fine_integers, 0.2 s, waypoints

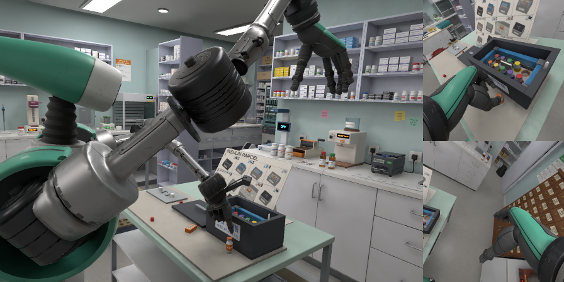R 568 -135 556, 0 0 -100, 100 0 0, 96, tips 15 -12 123, 21 106 124, 4 106 125, -13 107 122, -28 104 102. L 508 139 105, 34 -5 -94, -25 -97 -4, 12, tips 15 -27 124, 15 -66 125, 6 -44 74, -10 -40 66, -21 -39 59. Base. Camera 96 -665 523, 38 91 -15, 93 -38 4
56826,-13515,55599,-22167,-22210,51,9600,1495,-1203,12307,2112,10563,12425,395,10632,12533,-1254,10667,12163,-2815,10435,10223,50783,13944,10489,30614,-4008,5519,1238,1515,-2745,12439,1485,-6602,12508,625,-4365,7402,-995,-4049,6605,-2103,-3923,5950,0,0,0

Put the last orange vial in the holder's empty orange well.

56828,-13508,55605,-22166,-22206,51,9600,1492,-1200,12307,2112,10562,12425,393,10631,12533,-1256,10666,12164,-2816,10434,10224,50805,13944,9051,30615,-4010,5509,1414,1515,-2545,12440,1485,-6802,12508,616,-4389,7420,-998,-4051,6607,-2156,-3944,5936,4,7,-2
